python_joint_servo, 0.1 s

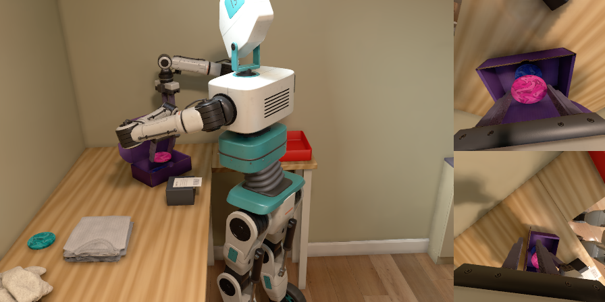R joints 91 8 -75 56 82 -103 -37, 573 -65 238, 0 0 -100, -99 10 0, 34. L joints 72 29 -85 105 52 -82 71, 510 75 96, 39 -5 -92, 11 99 0, 93. Torso joints 401. Base. Camera -810 1212 873, 58 -71 -41, -79 -62 -4
right.servo_j([1.580, 0.140, -1.307, 0.975, 1.429, -1.797, -0.646])
right.gripper.move(0.034)
left.servo_j([1.255, 0.502, -1.491, 1.834, 0.911, -1.430, 1.238])
left.gripper.move(0.093)
torso.move(0.401)
base.move(0.000, 0.000, 0.000)

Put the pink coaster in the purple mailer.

right.servo_j([1.580, 0.141, -1.307, 0.977, 1.429, -1.797, -0.645])
left.servo_j([1.191, 0.489, -1.523, 1.791, 0.835, -1.370, 1.243])
left.gripper.move(0.080)
